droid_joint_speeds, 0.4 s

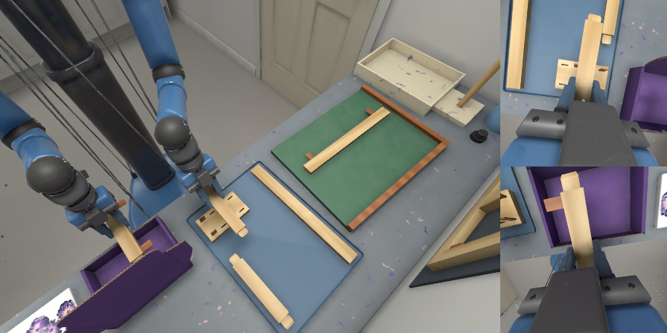R joints -10 -13 129 -2 -102 9, 387 -171 127, 24 0 -97, 0 -100 0, 35. L joints -25 -1 113 -12 -86 23, 492 71 122, 47 0 -88, 0 -100 0, 31. Torso joints 734. Base. Camera 788 -16 776, -40 30 -86, 65 76 -4

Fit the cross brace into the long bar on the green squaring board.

[-0.02, 0.01, 0.00, -0.01, -0.01, 0.02, 0.73, 0.02, -0.01, 0.00, 0.01, 0.01, -0.01, 1.00, 0.000, 0.000, 0.028, -0.005]
